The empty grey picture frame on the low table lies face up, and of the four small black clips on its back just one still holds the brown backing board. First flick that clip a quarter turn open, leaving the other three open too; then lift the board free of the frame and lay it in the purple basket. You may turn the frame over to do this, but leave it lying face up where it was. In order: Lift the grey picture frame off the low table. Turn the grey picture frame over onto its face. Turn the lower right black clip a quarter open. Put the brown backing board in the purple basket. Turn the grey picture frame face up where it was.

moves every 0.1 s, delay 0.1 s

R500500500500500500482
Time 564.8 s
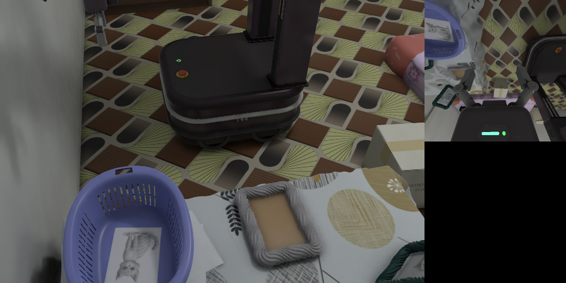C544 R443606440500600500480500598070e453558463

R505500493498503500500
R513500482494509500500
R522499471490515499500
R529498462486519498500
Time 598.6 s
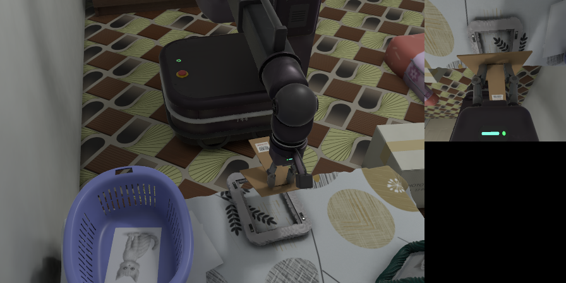C544 R535658387500600500403500476030e532609412

R500494500e500494500
R500488500e500488500
R500485500e500486500
R500490500e500490500
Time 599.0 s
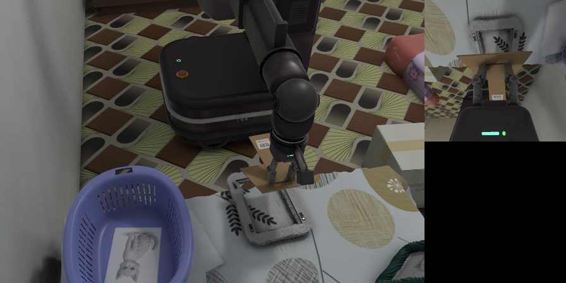C544 R535655387500600500403500476030e532607412

hold
hold
hold
hold
R489500495503500501500
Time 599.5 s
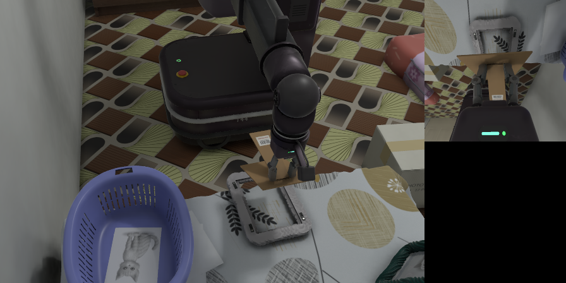C544 R535653387500600500403500476030e533604412

R477499490506500501500
R472499488511500502500
R472497488515500504500
R472495488517501505500
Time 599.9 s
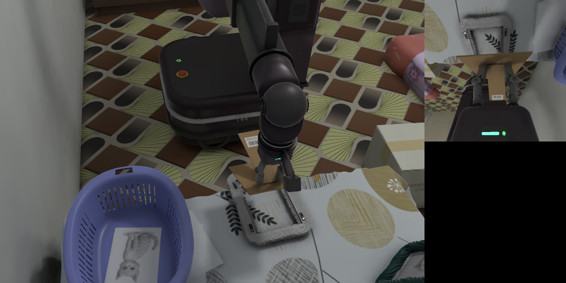C544 R527653384498600509403500476030e526604404

R471493488517501504500
R468492485516500504500
R461492482513500503500
R456495480508501502500
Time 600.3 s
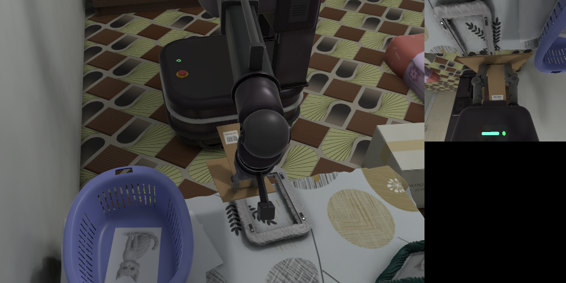C544 R514650378492594533403500477030e517604386

R454498479
R454500478
R453500477
R453500477
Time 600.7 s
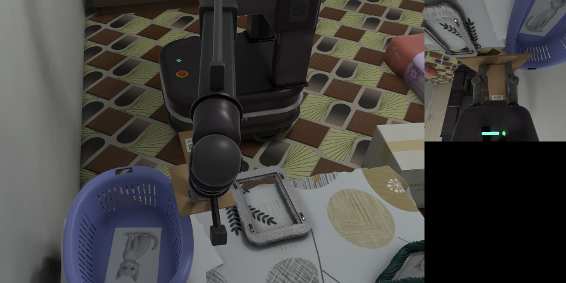C544 R494649368491591540403500478030e500604373

R453500478500501500500
R453500478
R455500479
R462500482
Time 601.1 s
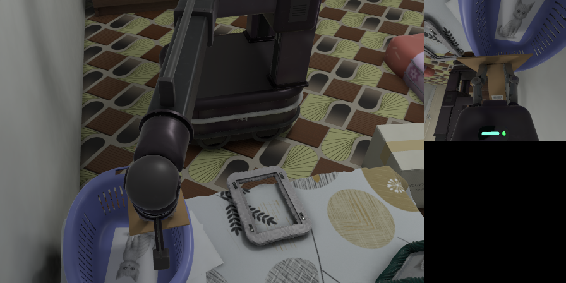C544 R473649358492591540402500479030e481604363

R472500487
R485500493
hold
hold
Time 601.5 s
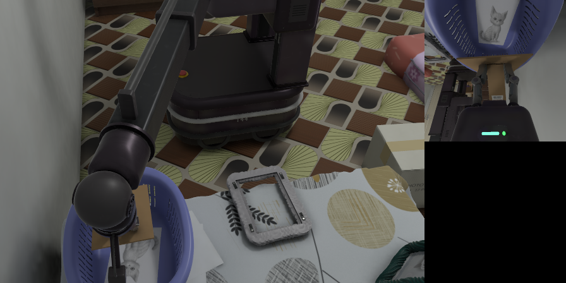C544 R460649352491591540402500479030e469604357

R500500500500501500500
R500500500
R500500500500500500500
hold
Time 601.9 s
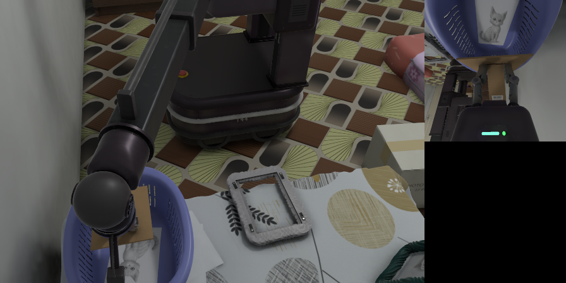C544 R460649352492591540402500479030e469604357

R500503500e501503500
R500509500e500509500
R500516500e500516500
R500521500e500520501
R500526500e500522502
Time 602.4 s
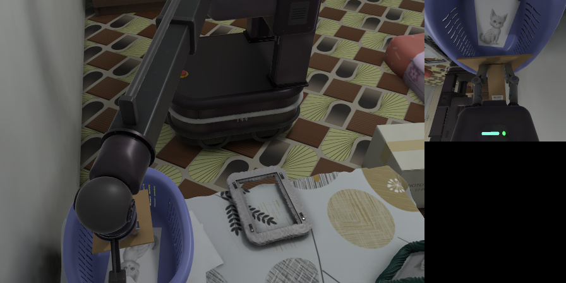C544 R460653352491591540402500479030e469608357

R500528500e500522503
R500528500e500521503
R500526500e500521501
R500527500e500521501
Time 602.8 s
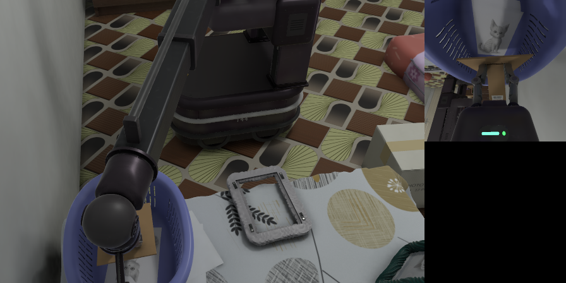C544 R460663352492592538402500479030e469618358

R500526500e500521501
R500526500e500521501
R500527500e500521501
R500527500e500521501
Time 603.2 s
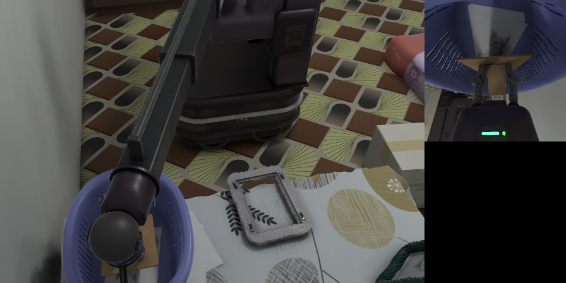C544 R460673352492592539402500479030e469628358

R500527500e500521501
R500526500e500521500
R500524500e500521499
R500519500e501521498
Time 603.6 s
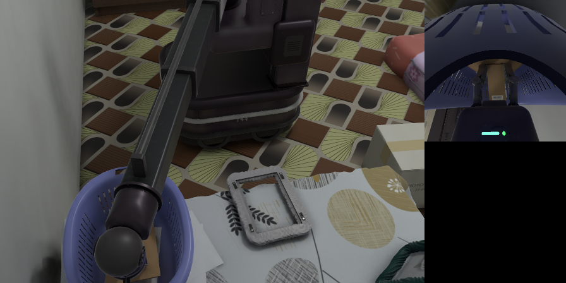C544 R460683352492592539402500479030e469638358

R500512500e500513499
hold
hold
hold
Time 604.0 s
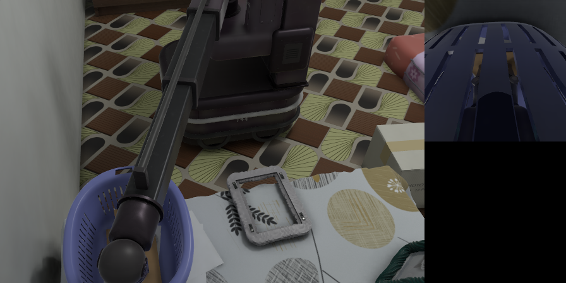C544 R460689352491591540402500479030e469644357

hold
R500500500500500500520
hold
hold
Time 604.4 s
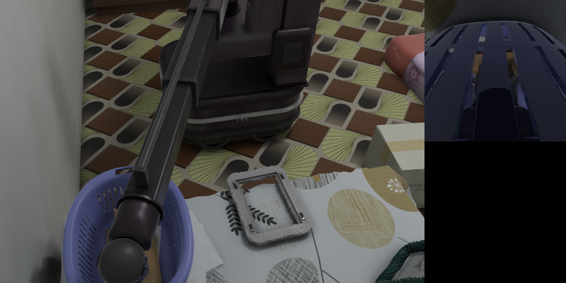C544 R460689352491591540402500479032e469644357

hold
hold
hold
hold
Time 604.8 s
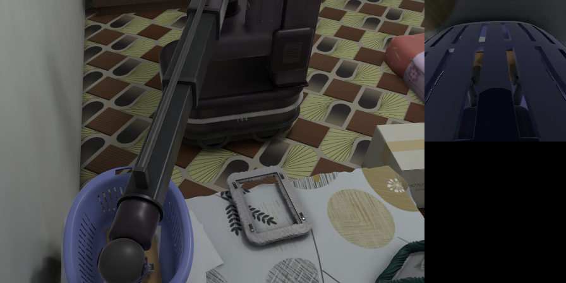C544 R460689352491591540402500479050e469644357

hold
hold
R500498500
R500493500e500494500
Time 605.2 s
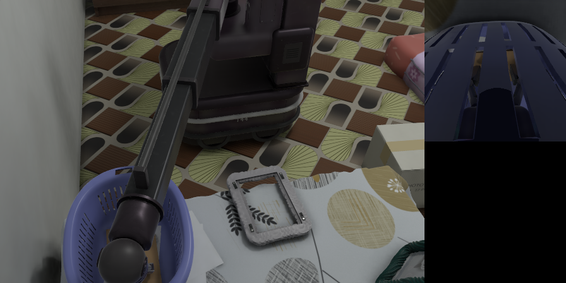C544 R460689352491591540402500479050e469644357

R500486500e500486500
R500479500e500481500
R500473500e500478498
R500471500e501478497
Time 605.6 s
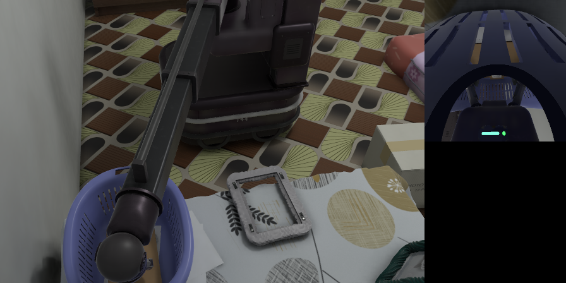C544 R460683352491591540402500479050e469638357

R500472500e500478498
R500473500e500479500
R500473500e500479500
R500474500e500479500
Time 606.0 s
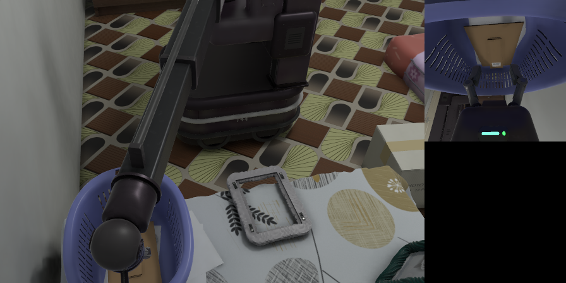C544 R460673352491591541402500479050e469628356

R499474500e500479501
R499478500e499479502
R500485500e500484503
hold
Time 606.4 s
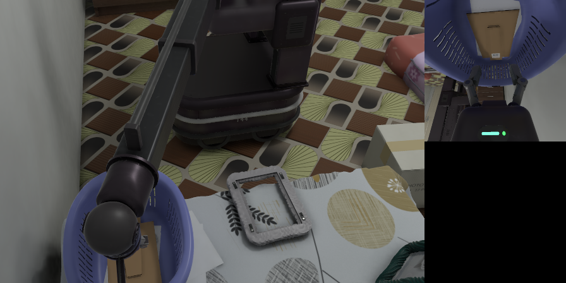C544 R460663352491591540402500479050e469618357

R500501500
hold
hold
R511504507494504502520
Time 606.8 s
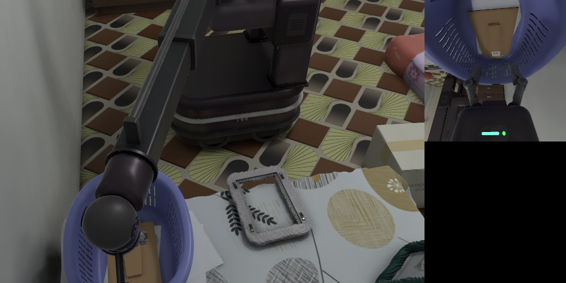C544 R460661352491591540402500479050e469617357

R523507516488509503500
R535508525482515503500
R541508529478519502500
R545506532476521500500
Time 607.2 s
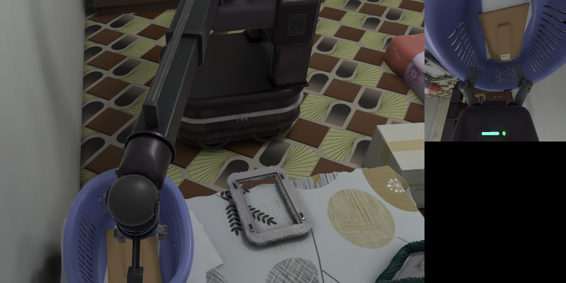C544 R469664358492596525400494493065e477617370

R546503533475522497500
R545499534476523495500
R543495534477524492500
R542492535478524489500
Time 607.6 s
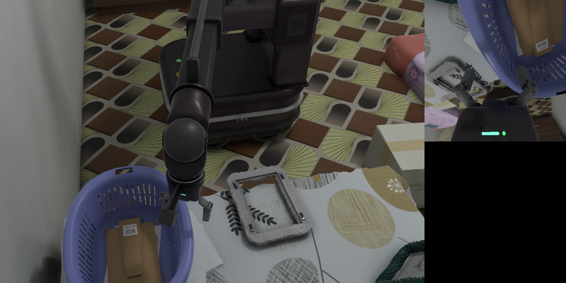C544 R489666373498600491404501528070e493617402

R540489537478524486500
R538486539479523484500
R535483540480522482500
R533480541482521480500
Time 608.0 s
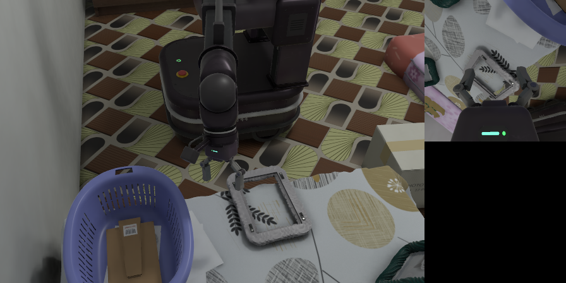C544 R507661389507590458423532556070e505617435

R530478543483520478500
R527477544483519477500
R523476543485518477500
R517479536488514480500
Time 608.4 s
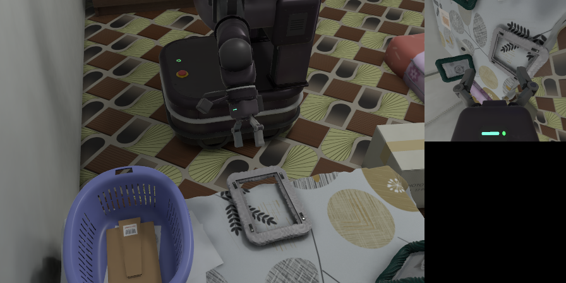C544 R521652408516571432459568561070e513617466

R512483527491509484500
R506492514495505491500
hold
R500500499
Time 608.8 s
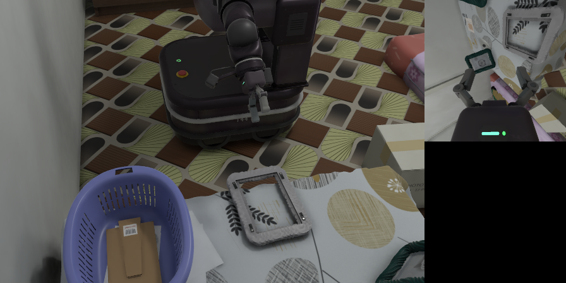C544 R526645421519557420486582556070e516617484

hold
hold
R500502500
R500507500e499508500
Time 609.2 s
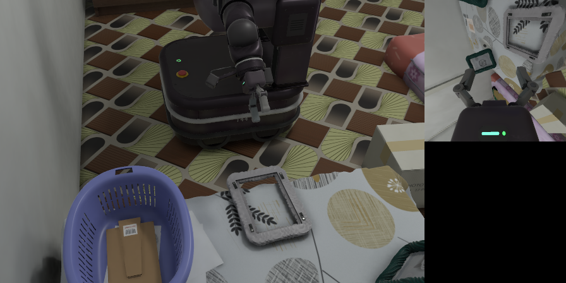C544 R527645420519557420486582555070e516617484

R500514500e499514500
R499519500e499519500
R499523500e500521499
R500527500e500522498
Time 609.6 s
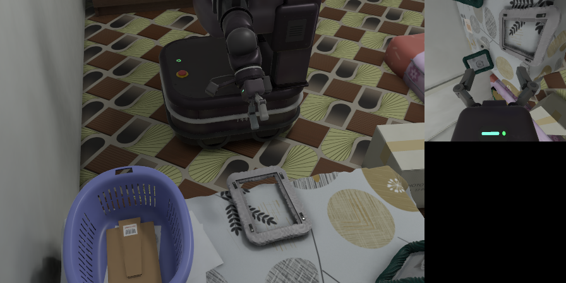C544 R526652420519557420486582556070e516622484

R500527500e500522498
R500526500e500521499
R500526500e500521500
R500525500e500521500
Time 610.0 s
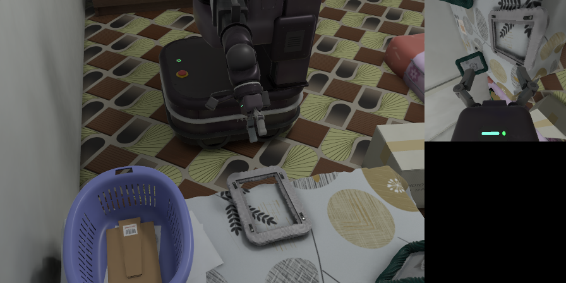C544 R526662420519559421486581557070e516632483

R500524500e500521500
R500525500e500521500
R500525500e500521500
R500524500e500521500
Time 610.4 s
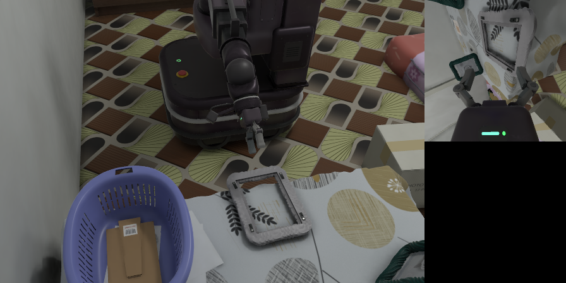C544 R526672420519559421486581557070e516642483

R500525501e500521500
R500525501e500521500
R500525500e500521499
R500525500e500521499
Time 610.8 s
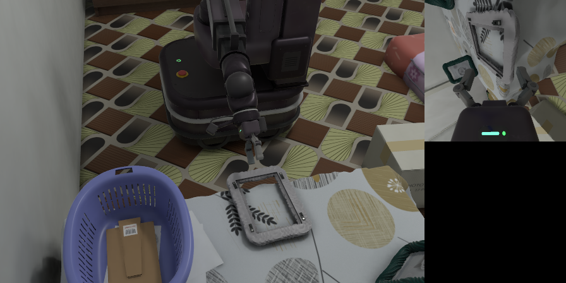C544 R526682421519559421486581557070e516652484

R500525500e500521499
R500523500e500521500
R500519500e499521502
R500513500e499515501
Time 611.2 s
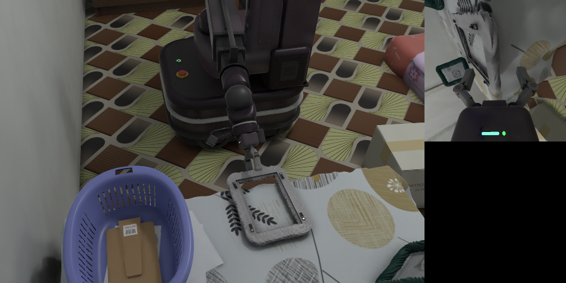C544 R526692421519558421486581556070e516662484

Re499506500
hold
hold
hold
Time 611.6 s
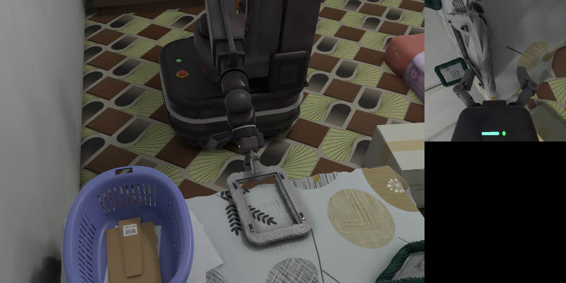C544 R526694421520557420486582555070e516666484

R502500491
R504499483499500500500
R504497482498500499500
R503496487497500499491
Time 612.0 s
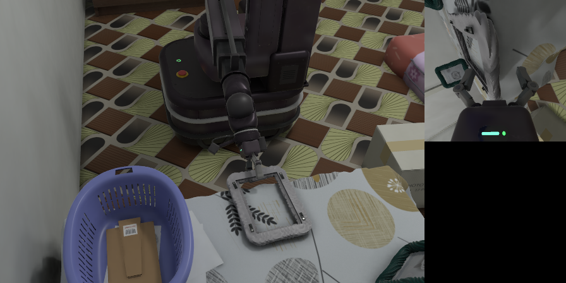C544 R528694416520556420486583555070e517666480

R502493494495500499500
R500491500494500499481
R498490504493500498500
R498490506493500498486
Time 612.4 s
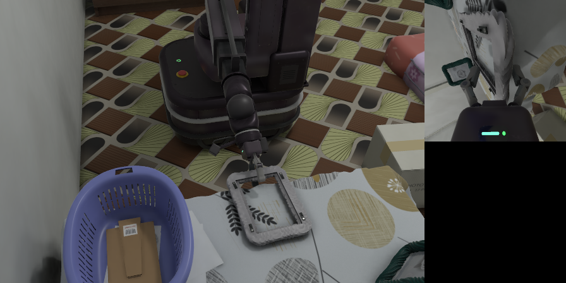C544 R528691414520550416488587549052e517666479

R499489507493500498500
R499489506492500498487
R499489505493500498500
R499489503493500498490
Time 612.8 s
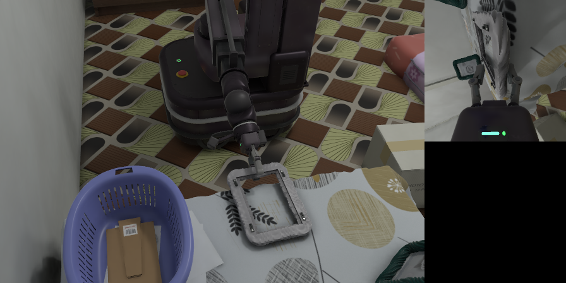C544 R527686417522540411491592539034e516667484

R499488502493500499500
R499490502494500499494
R500491502495500499500
R500492501495500499476
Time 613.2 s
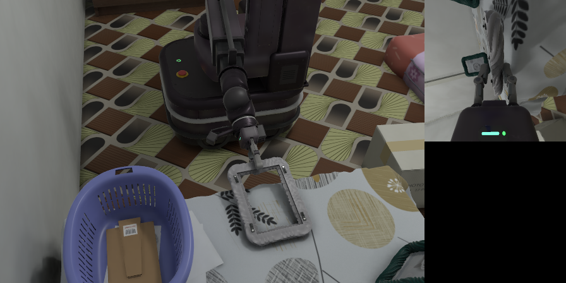C544 R527682418522531408492595530023e515666487

R500494500
R500497500498500499500
hold
hold
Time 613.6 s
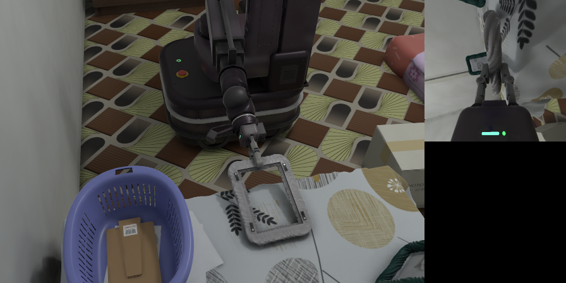C544 R527680418523527406494596526017e515666488

hold
R500491498495498499500
R499483496490497499500
R498483496488497506500
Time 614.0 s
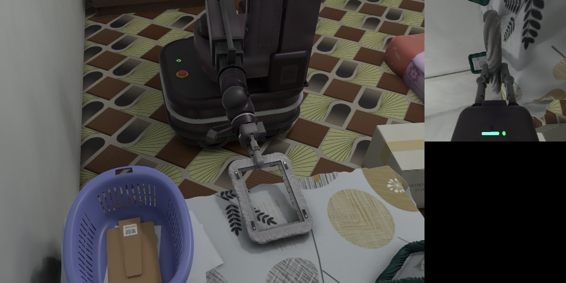C544 R527677417525522406494598521017e514666488

R499487498488497514500
R500489499489496518500
R500490498488496520500
R500490497488497522500
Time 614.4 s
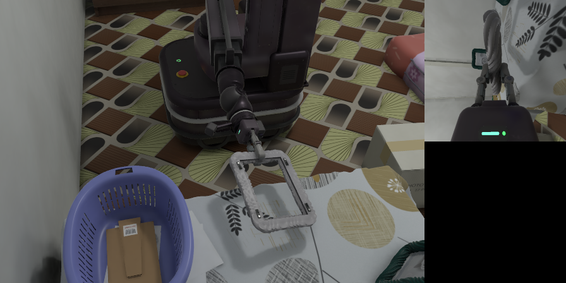C544 R527672416527511404473596503016e513666487

R500491497488497523500
R500492497488497525500
R501492496487498528500
R502494494487499530500
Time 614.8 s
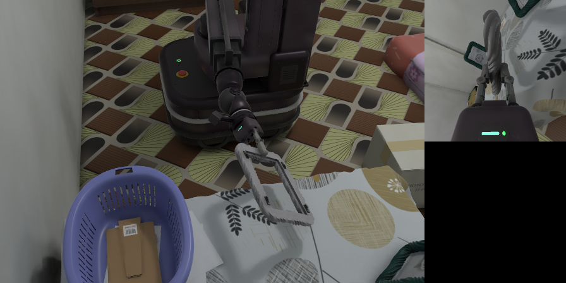C544 R527668415528504404440579485016e512666486

R502496493488499533500
R502498492488499535500
R502499491489499536500
R503499490489499536500
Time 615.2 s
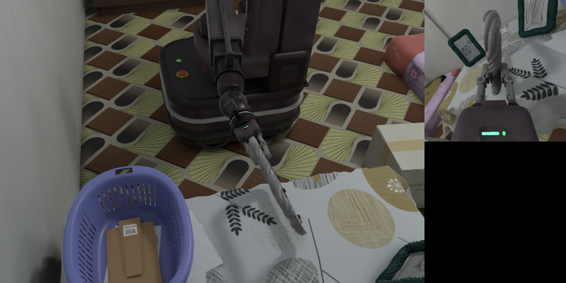C544 R528667411529501404411536473016e513666483

R503499490489499536500
R503499490489500535500
R502499490488500535500
R502500491489500536500
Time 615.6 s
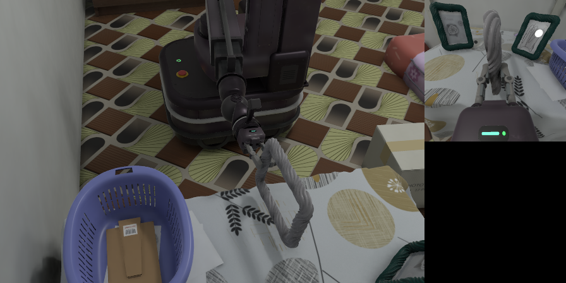C544 R529667407529501404406480471016e514666479

R502502492490500536500
R503504493491499536500
R503506494493499536500
R502509496494500537500
